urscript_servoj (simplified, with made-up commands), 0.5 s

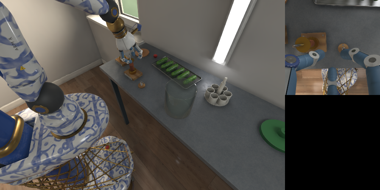R joints 15 3 39 122 -2 36 130, 442 169 184, 30 14 -94, -21 -96 -21, 34, tips 0 -24 146, 22 12 146, -22 13 146. Torso joints 519. Base. Camera 293 -421 572, 18 64 -75, 93 -37 -9
servoj([0.2593, 0.0460, 0.6878, 2.1372, -0.0435, 0.6344, 2.2662])
rq_move(194)
set_thumb([0.000, -0.024, 0.146])
set_index([0.022, 0.012, 0.146])
set_middle([-0.022, 0.013, 0.146])
set_torso([0.519])
set_base([0.000, 0.000, 0.0000])

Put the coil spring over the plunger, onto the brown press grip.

servoj([0.1682, 0.1972, 0.5493, 2.3265, -0.3579, 0.3106, 2.4450])
rq_move(241)
set_thumb([0.000, -0.019, 0.145])
set_index([0.015, 0.009, 0.145])
set_middle([-0.014, 0.009, 0.145])
set_base([0.000, 0.000, 0.0002])
